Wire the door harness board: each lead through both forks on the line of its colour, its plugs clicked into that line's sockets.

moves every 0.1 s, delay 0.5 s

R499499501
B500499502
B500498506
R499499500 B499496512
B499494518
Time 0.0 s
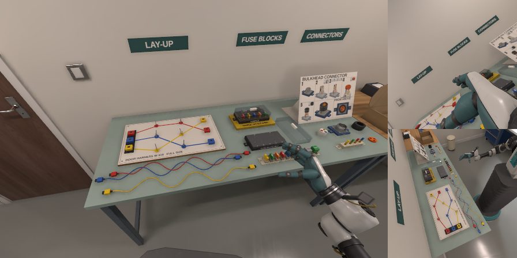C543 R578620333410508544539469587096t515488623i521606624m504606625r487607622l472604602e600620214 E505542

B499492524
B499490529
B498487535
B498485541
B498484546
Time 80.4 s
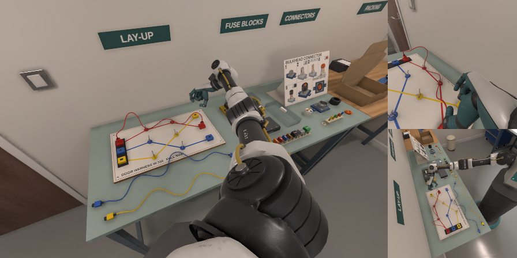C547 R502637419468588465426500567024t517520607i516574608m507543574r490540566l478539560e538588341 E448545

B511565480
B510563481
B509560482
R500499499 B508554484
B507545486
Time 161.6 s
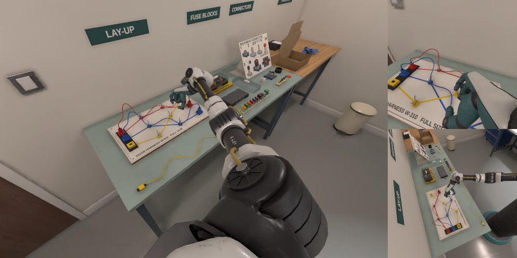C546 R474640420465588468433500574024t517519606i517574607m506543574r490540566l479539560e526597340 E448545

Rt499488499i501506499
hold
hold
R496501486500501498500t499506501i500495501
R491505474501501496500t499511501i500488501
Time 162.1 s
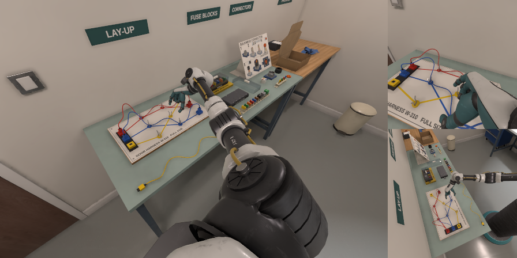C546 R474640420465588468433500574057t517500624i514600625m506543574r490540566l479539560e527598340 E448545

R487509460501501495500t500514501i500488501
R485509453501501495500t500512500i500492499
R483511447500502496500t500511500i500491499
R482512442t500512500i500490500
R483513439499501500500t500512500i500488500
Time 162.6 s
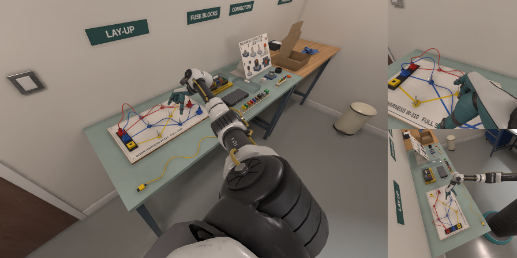C546 R473641417466589468433501575064t515492624i515600626m506543574r490540566l479539560e528599339 E448545

R484513436499501502500t500500499i500497500
R486512437498502504500t500503500i500495500m500500499r500500499l500500499
R487513436497502506500i500496500m500501500l501500500
R489513436496502508500
R491513436495502509500t500504500l500500501
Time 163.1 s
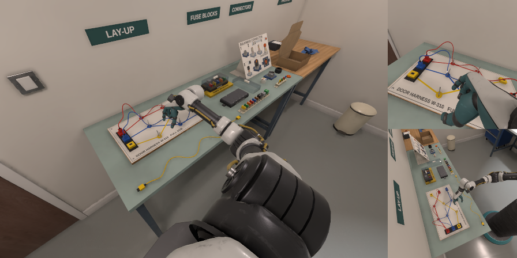C546 R465647393472591471435505576035t515512625i515582626m506543574r490540566l479539560e544611328 E448545

R492513436494502510500t500504499i500495499l500501500
R493513437493503511500t500502500i500499500
R494516440493503511500t500501500
R496521447493503510500
R497523462495502508500i500501500m500499500l500499500
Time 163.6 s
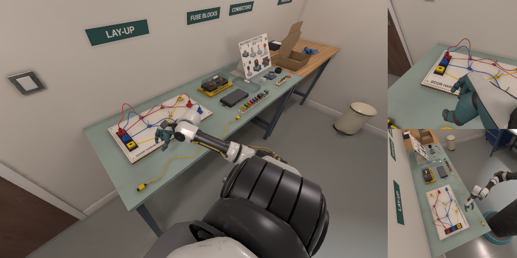C546 R459654362462587468438502578028t515516625i515575626m506544574r490540566l479539559e557619314 E448545

R498523480497501504500
R499517495
R499508501r500500501
R499502501
hold
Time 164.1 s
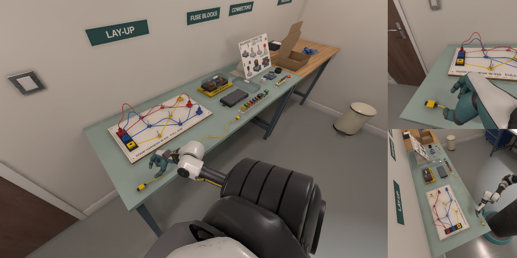C546 R456662333446575462442500582024t515519624i515574626m506544574r490540566l479540559e562630289 E448545

hold
hold
hold
R498499500
R497499502
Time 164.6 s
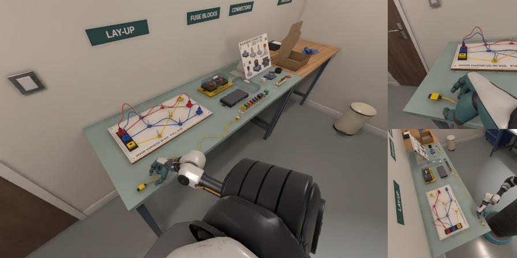C546 R456668330444573461442500582024t515519624i515574625m506543574r490540566l479539559e561632281 E448545

hold
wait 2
R493500496500499500500t500504500i500496500
R486501493500497500500i500496499m500500499r500500499
R478503490500494500500i500497500m500501500
R474504489500492500500t500503499i500496499
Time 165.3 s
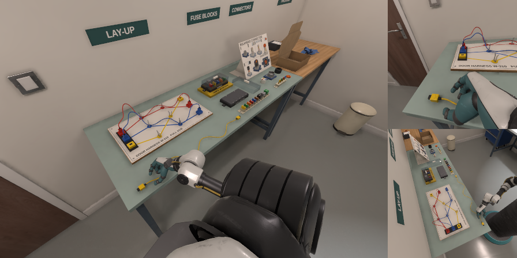C546 R455668331444573461442500582024t515519624i515574625m506543574r490540566l479539559e560633281 E448545

R477508489500494500500t500499500i500501500
R484510492500496500500t500504499i500497499m500500499
R492511494t501509499i501492499m500500497r500500497l500501498
R496507497t501512498i501489498l501500497
R498504498t499497501i499504501m500500501r500500501l500500501
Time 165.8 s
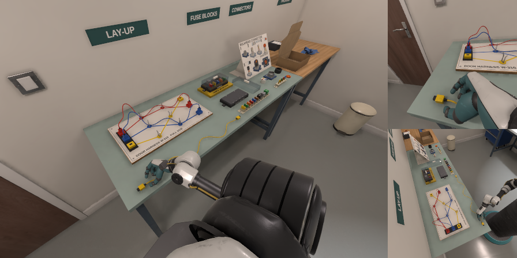C546 R449669328446573458438500578019t515523624i515570625m506544574r490540566l479539559e554636279 E448545

R499501499t499492502r500500502l500500502
Rt499491501i499508501
Rt499495500i500502500r500500501
Rt499497500
hold
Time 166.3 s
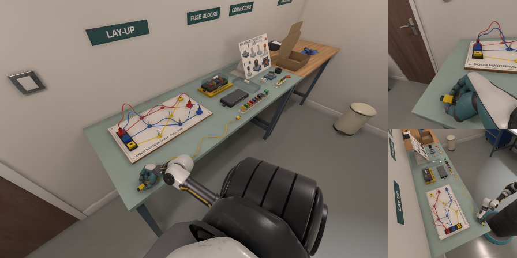C546 R444674325448573455434500575007t516531623i516563624m507544572r490540563l479539557e545640275 E448545

hold
R500500499t498499500
hold
Rt499500500
Rt499506499i500495499m500500499r500500499l500500499
Rt500511498i501491498m500500497r500500497l501500497
Rt500513497i501489498
Rt501518495i502484496m500500497r500500497l501500497
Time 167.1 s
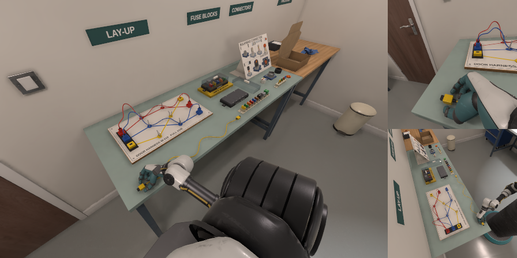C546 R444674325448573455434500575019t516523624i515570625m507544574r490540566l479539559e545640275 E448545

Rt501520493i503481493m500500497r500500497
Rt501512496i502488496m500500497r500500497l500500498
Rt500508498i501492498m500500497r500500497l500500498
Rm500500497r500500497l500501498
Rm500500497l500501498
Rt500510497i501489497m500500497r500501498l500501498
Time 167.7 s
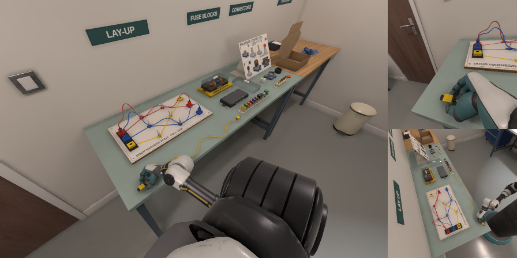C546 R444674325449573455434500575006t516532623i516563624m507544570r490540563l479539556e545640275 E448545

R499497500
R499487500m500501498l500501499
R499474500r499501499l500501499
R499457499
R498446500501499500500
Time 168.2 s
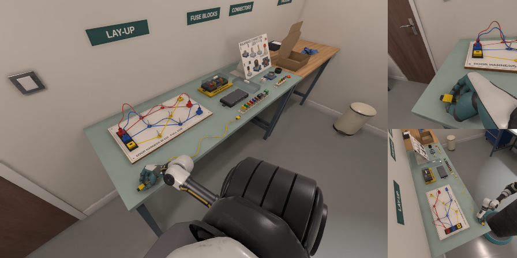C546 R444674325448573455434500575006t516532623i516563624m507544565r491540558l479540553e545640275 E448545

R495442506506495499500t502512497i502488496r500502499
R492449512512491499500t502515496i503485495
R488464518518487498500t502518494i503482493
R485480521521484498500t501510497i501489497
R484488524523482498500
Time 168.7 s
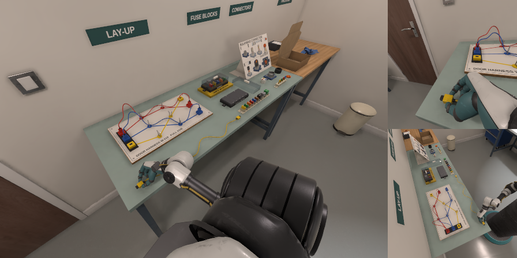C546 R444665325448573455434500575006t515532623i516562624m507545563r490541557l478541551e546639277 E448545

R484490524524482499500t501512496i502488496
R485491523524482499500t502515495i503484494
R486492522524483499500t501518494i503481493
R486491523525483499500t502521493i504479492
R486492523524483499500t502524491i504477491
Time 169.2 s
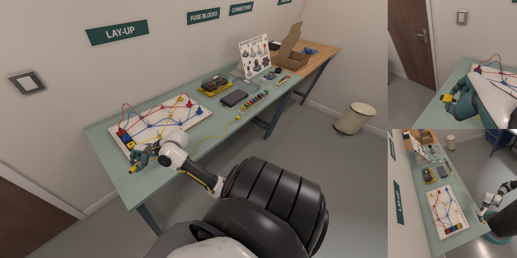C546 R441645332457583465423486562006t516533623i516562624m507545563r490543556l478542551e541637291 E448545

R486492522524483499500t502522491i503478491
R486492523525483500500t502523491i503476490
R487492522525483500500t503526489i505474488
R487492523525483500500
R487492522524483500500t502523491i504477490
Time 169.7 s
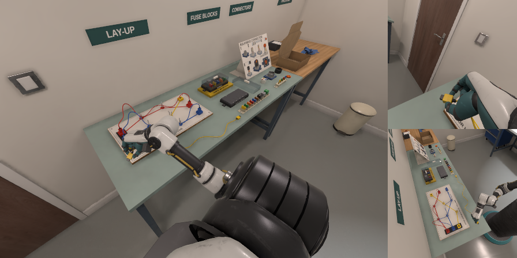C546 R434641345466594490408469526005t516533623i516562624m507545562r490543556l478542551e530636300 E448545

R487492522525483500500t501520493i503480492
R488493522525483501500t501511496i499487495l500501499
R488493523525483501500t504509497i495489496
R489493524525484501500t504512496
R489496523525484501500t502511497i500490497
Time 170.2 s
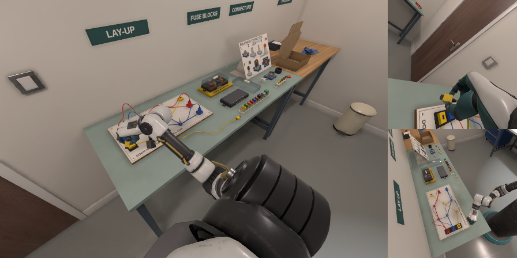C546 R427638358465592520406468484005t516533623i516562624m507545562r490543556l478542551e520633307 E448545

R490509520522486501500l500499501
R492524516518489501500
R496537508511493501500
R499543502
R500537499
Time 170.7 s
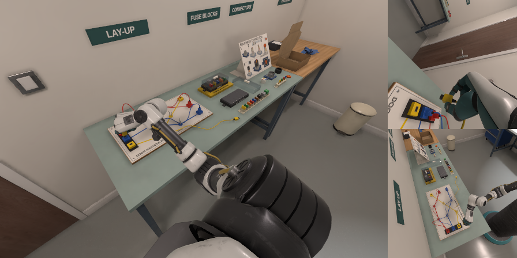C546 R421635371455578544417482447006t517532624i516562624m507545562r490543556l478542550e513628313 E448545

R500528498
R500514498
hold
Rt499511497
hold
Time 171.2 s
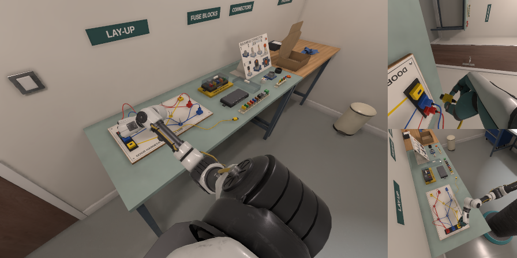C546 R417647378446564554427496432006t518532624i515562624m507545562r490543556l478542551e511628312 E448545

hold
hold
hold
R501496498
hold
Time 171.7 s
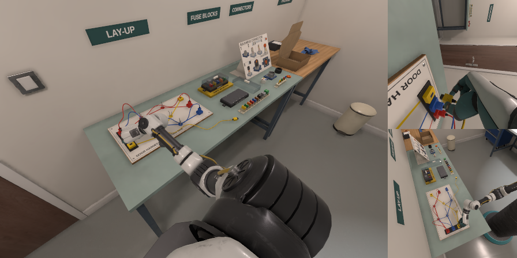C546 R417655378446564554427496432006t517532624i515562624m507545562r490543556l478542551e511629311 E448545

hold
hold
R500505498502499494500
R499512497503498489500
R499513496502498490500
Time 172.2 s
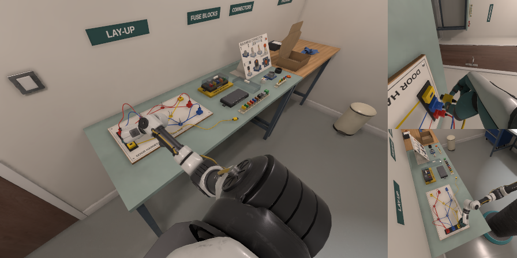C546 R417655378446564554427496432006t517532624i515562624m507545562r490543556l478542551e511629311 E448545

R500511497
R501508499500500500500
R501507500499501502500
R502505500498501502500
R501502499
